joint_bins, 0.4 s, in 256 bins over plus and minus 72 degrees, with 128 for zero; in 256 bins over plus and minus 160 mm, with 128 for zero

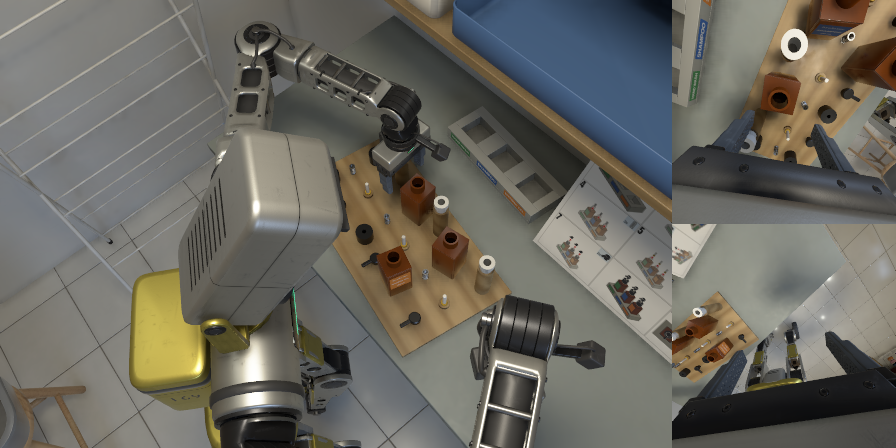R joints 128 38 -99 104 -58 97 -114, 379 -138 1209, 0 0 -100, 0 -100 0, 110. L joints 93 85 -98 127 88 -86 -12, 324 342 995, 0 0 -100, -81 -59 0, 79. Torso joints 469. Base. Camera 242 -325 2049, -6 48 -88, 98 -12 -13

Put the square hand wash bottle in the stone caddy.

128 128 128 128 128 128 128 255 125 119 127 121 126 132 131 184 128 128 128 128
